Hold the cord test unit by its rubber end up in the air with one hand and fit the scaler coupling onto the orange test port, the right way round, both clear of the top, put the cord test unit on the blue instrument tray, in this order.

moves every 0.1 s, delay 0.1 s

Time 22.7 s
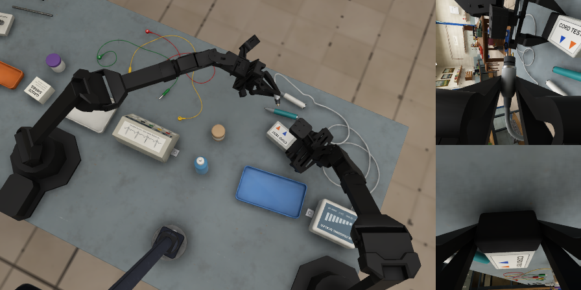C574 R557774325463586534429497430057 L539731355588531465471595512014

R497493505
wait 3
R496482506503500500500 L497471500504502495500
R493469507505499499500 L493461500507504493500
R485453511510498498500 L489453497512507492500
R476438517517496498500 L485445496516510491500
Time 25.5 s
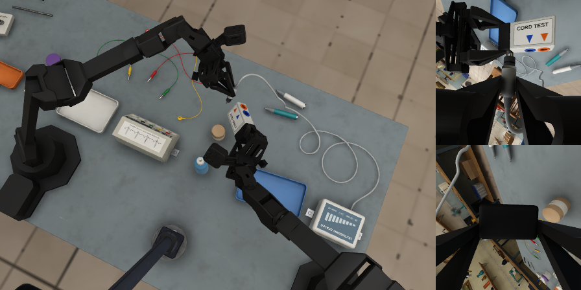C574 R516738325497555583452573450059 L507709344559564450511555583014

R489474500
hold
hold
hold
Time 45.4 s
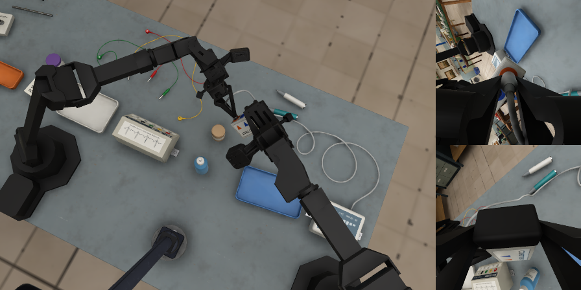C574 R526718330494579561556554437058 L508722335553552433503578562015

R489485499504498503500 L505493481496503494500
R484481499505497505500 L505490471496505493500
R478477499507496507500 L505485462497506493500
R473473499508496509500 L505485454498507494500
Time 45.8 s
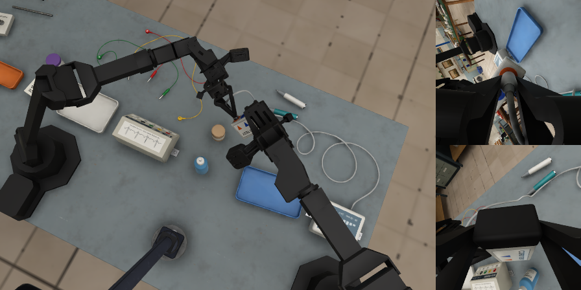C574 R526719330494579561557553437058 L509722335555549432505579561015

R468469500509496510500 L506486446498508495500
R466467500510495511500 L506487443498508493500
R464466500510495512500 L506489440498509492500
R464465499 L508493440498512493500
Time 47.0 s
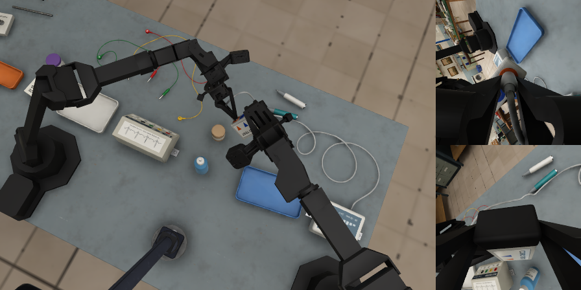C574 R526719330493579561556554437058 L509724334556548432502581559015

L508493442498512490500
L508495440498514494500
L508495438498514499500
L508495438498513501500
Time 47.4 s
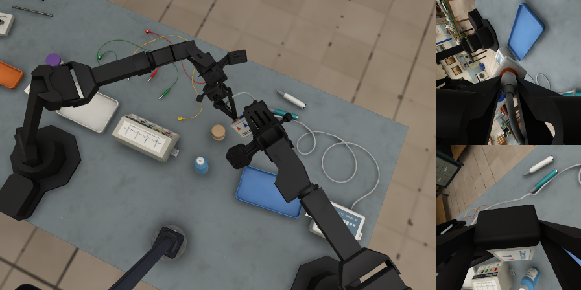C574 R526719330493579561556554437059 L509724334558545432507580560015

L508495438
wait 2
R475472499508496508500 L505487452499508497500
R484478500506498505500 L503481466500505495500
R492485500503499502500 L501481481500503496500
R500491500501500500500 L501482495501501496500
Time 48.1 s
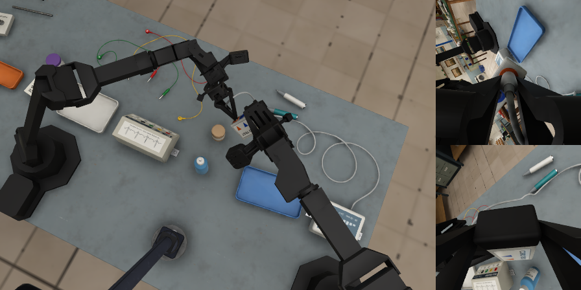C574 R526719330493579561556554437059 L509724334556546431506580559014

R505496499500500498500 L499479506501499496500
R510500499499501497500 L497477515501497496500
R511500500499501496500 L497477517
R510499500499501497500 L498477516
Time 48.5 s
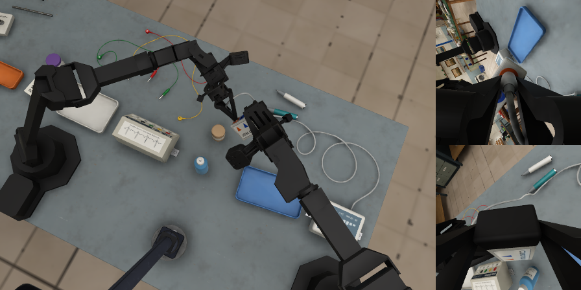C574 R526719330493579561556553437059 L509724334556546431506581559014

R504495501501500499500 L499479508502499496500
R500491502503499501500 L501481500501500496500
R499490503 L501481498
L502482498
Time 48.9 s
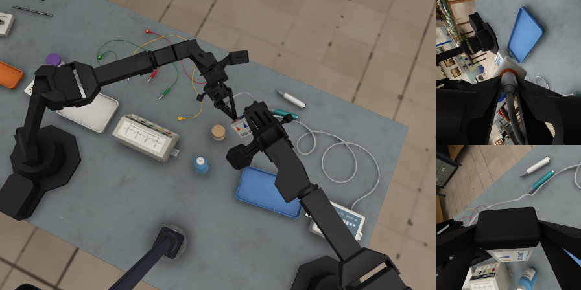C574 R526719329494580560557552436058 L509724334555547431506580559014

R499491502
hold
L502482498500500496519
hold
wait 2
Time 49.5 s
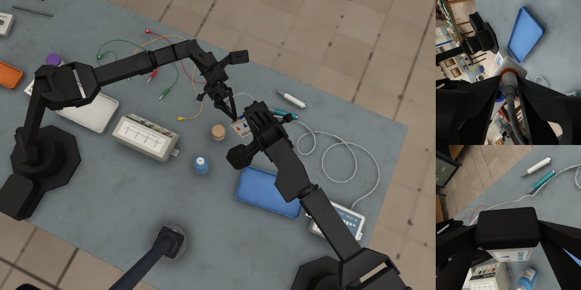C574 R526719329494580560557552437058 L509723334556547431506580559024

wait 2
L501482498501500496500
L497474502501500495500
L492465508502499494500
L483460515
L473457523502499494500
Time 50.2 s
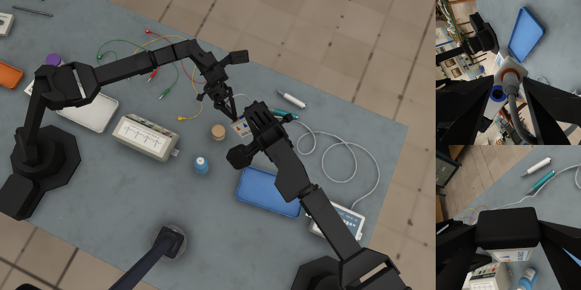C574 R526719329494580560557552437058 L509723334555547431506580559033

R497493498501501502500 L461459525
R496497495499503503500 L452463523
R497502489495507505500 L449467515
R497508484492510506500 L451472507
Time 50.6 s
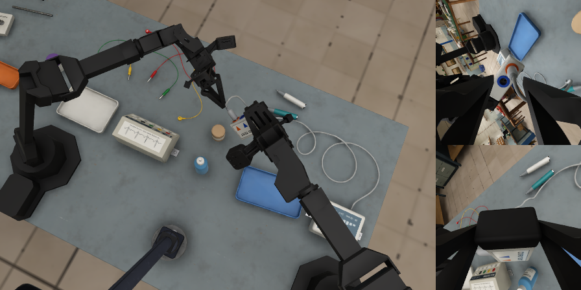C574 R526719329494580560556552435058 L499716341556546432507580560033

R498513479490513506500 L460477501
R499516477488515506500 L471481498
R500518474487516506500 L482483498
R501518473487516506500
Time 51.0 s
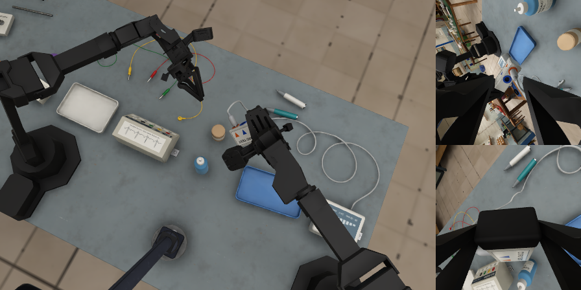C574 R526724324497586551543547423058 L486713343557546432507580560033

R502517472487517505500
R502516472487517504500
R502515471487518504500
R502514470487518503500
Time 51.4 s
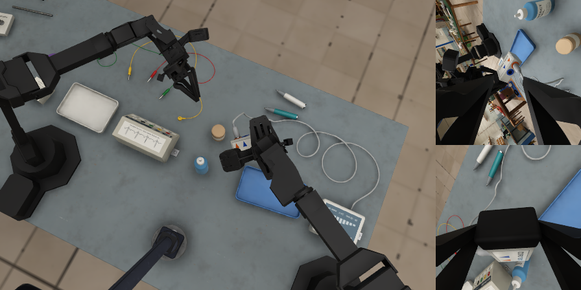C574 R527731316501592538526537411058 L485713343556546431507580560033

R502513470487518502500
R502512469487518501500
R502512469487518500500
R503513468487519500500 L497483499
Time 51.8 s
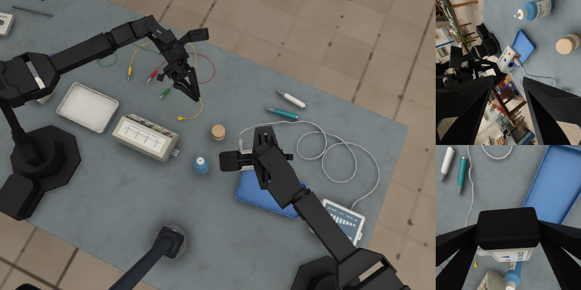C574 R529736307505597523506523403058 L485713343556546431507580560033

R504516467487519499500
R505518466488518498500
R505520469491514499500
R504521474495510500500
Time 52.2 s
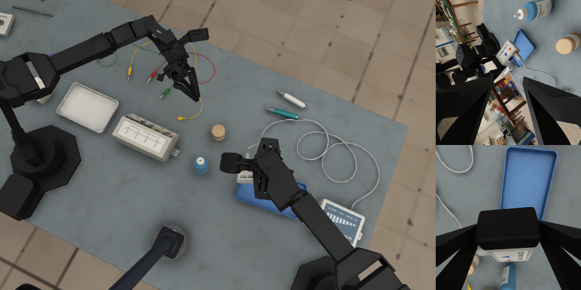C574 R531743295510599504482506402058 L485713343556546431507580560033

R503517482499506501500
R502511489
R501502495
hold
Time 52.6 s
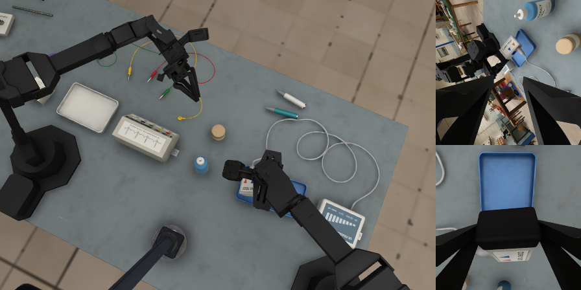C574 R533751289512599497473500404058 L485713343556546431507580560033

hold
hold
R498491501 L497483499
hold
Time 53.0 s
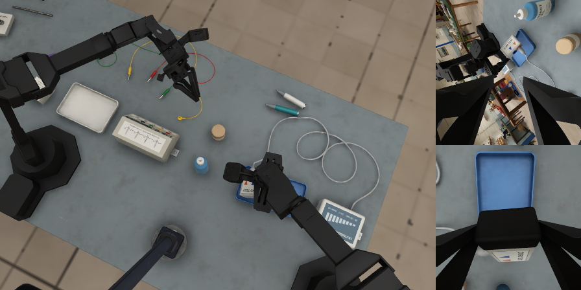C574 R533753288511599497473500404058 L485713343556546431507580560033

hold
hold
R500493501503500504500
R501496501503500508500
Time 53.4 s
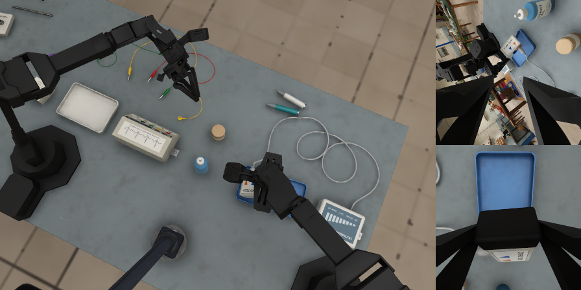C574 R533753288511599497473500404058 L485713343557546431507580560033

R503500501504500513500
R506502502505501517500
R507504502506502519500
R507504503508503520500
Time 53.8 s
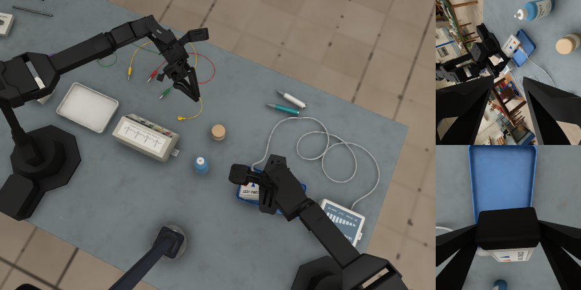C574 R534755287499600498474498404058 L485713343557546431507580560033

R506505503508503520500
R505505502508503520500
R504507501507503520500
R502509501507503521500
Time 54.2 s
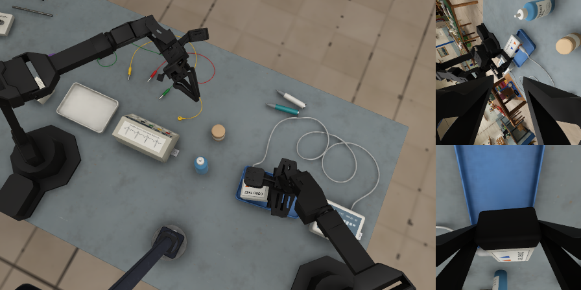C574 R536760287479598504473498404058 L485713343557546431507580560033

R503511502507503520500
R504513504507504519500
R505513506507506518500
R506515507507507515500
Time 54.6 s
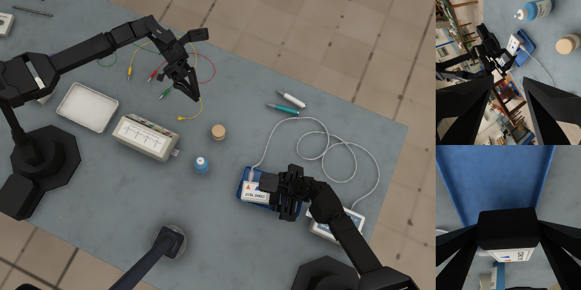C574 R537765287459591509474498404058 L485713343557546431507580560033

R506515507505507512500
R505515505504505508500
R503513504503504506500
R503510503502503505500
